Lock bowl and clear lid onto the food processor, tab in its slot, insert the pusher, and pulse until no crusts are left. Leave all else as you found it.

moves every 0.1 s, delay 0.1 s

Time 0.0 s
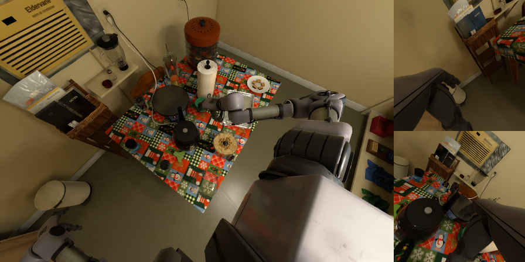C567 R513661341500600500419500558096t515488623i526605624m505606625r484606622l460602603e613598314 L347683211500600500581500442096t515512623i526395624m505394625r484394622l460398603e442636168 E446567

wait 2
Lr501511501l500502501
Lr504542494l505524507
Lr505563467l511553495
Lr504552447l512561467
Lr501524456l508540453
Lr500505478l502512464
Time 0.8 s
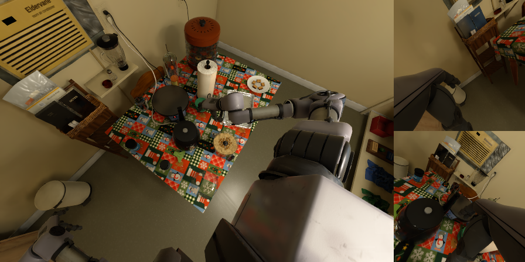C567 R513661341500600500419500558096t515488623i526605624m505606625r484606622l460602603e613598314 L347683211500600500581500442096t515512623i526395624m505394625r489456592l471450599e442636168 E446567

Lr500501493l499499484
Lr500500495l500499494
R500497500e500497500 L500497500
R500490500e500490500 L500490500e500490500
R500482500e500478502 L500482500l500500499e500482500
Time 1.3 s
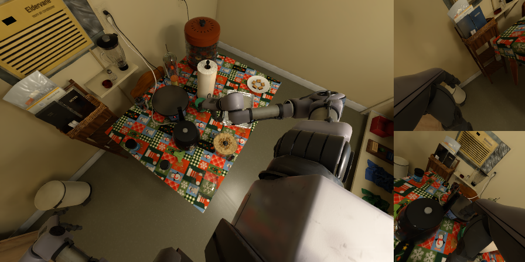C567 R513660341500600500419500558096t515488623i526605624m505606625r484606622l460602603e613598314 L347683211500600500581500442096t515512623i526395624m505394625r489460567l473462560e442636168 E446567

R500477500e500467507 L500477500e500478500
R501477500e500471504 L500478500e500478500
R500482500e500489494 L500482500e500480501
R500491500e501500492 Le500488501
Re500502497
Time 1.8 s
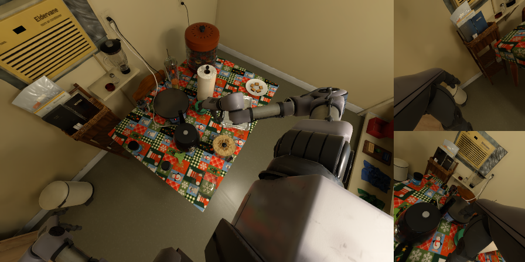C567 R516663344500600500418500558096t515488623i526605624m505606625r484606622l460602603e616599319 L351685212500600500582500442096t515512623i526395624m505394625r489460567l473462560e446638171 E446567

hold
hold
hold
L508502500501502501500t500499500i500501500m500501500
L517505500502503502500t500496501i500504501m500505500
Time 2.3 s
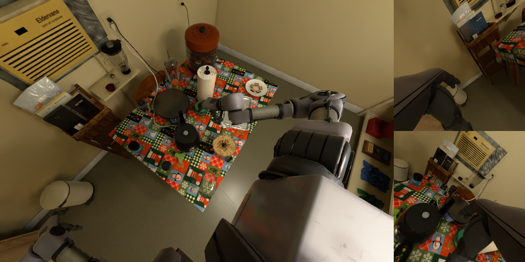C568 R514662343500600500419500558096t515488623i526605624m505606625r484606622l460602603e615599316 L349685212500600500581500442096t515512623i526395624m505394625r489460567l473462560e444637170 E446567

L527509498503505503500t500492501i499508501m500508500
L533510499503506503500t500490501i499510501m500510500
L540512498504508504500t500489500i499511500m500511500
L546513498505509504500t500495500i500504500m500505500
L551514496506509504500t500495500i500503500m500505500
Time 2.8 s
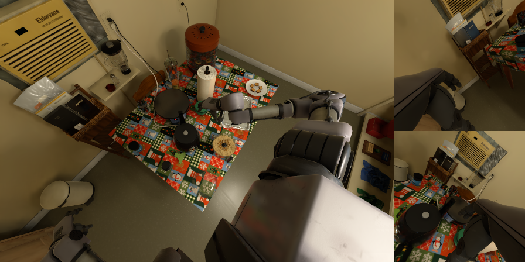C568 R514662343500600500419500558096t515488623i526605624m505606625r484606622l460602603e615599316 L362688212495600505575507435080t515501624i525406626m505405625r489460567l473462560e456643160 E446567

L550513497506509504500t500493501i500502500m500503500r500500499
L552512497506509504500t501478499i499510500m500510499r500500497l500500498
L552511496505508504500t500499500i500501500m500501500r500500499l500500501
L551511496505508504500m500499500r500500501l500500501
L550510496506507503500t499511500l500500501
